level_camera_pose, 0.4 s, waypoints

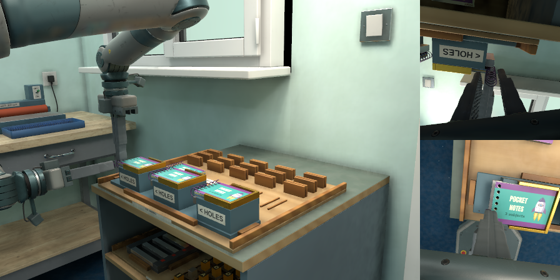R -252 264 983, 0 100 -1, 69 0 -72, 0. L -287 285 947, 73 1 69, -66 28 69, 29. Base. Camera 360, -1 23 97, 100 3 0
R437566496500600499569500428000 L428571487573501569434528569029 B500500500

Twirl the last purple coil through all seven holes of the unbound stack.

R437566496500600499569500427000 L428571487573501568487599511029 B500499500
